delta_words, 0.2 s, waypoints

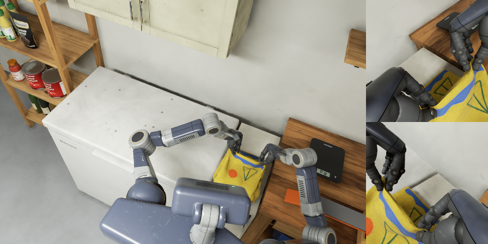R 403 1059 658, -33 94 -6, -1 6 100, 1, tips 17 35 126, 23 50 126, 9 52 127, -13 48 122, -28 49 109. L 293 1059 708, 19 94 -29, -74 -5 -67, 0, tips 15 -37 125, 22 -52 126, 5 -52 127, -13 -48 121, -27 -49 109. Base. Camera 1211, 4 77 63, 100 -5 0

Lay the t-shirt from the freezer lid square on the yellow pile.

R right 4 down 9 away 9 tipnear 1 tipleft 1 close 1t503536483i496482491m496488494r500500500l500501500 L right 4 down 9 away 10 tipnear 2 tipleft 1 close 1t504466483i497521490m500511494r500500500l500499500 B500500500
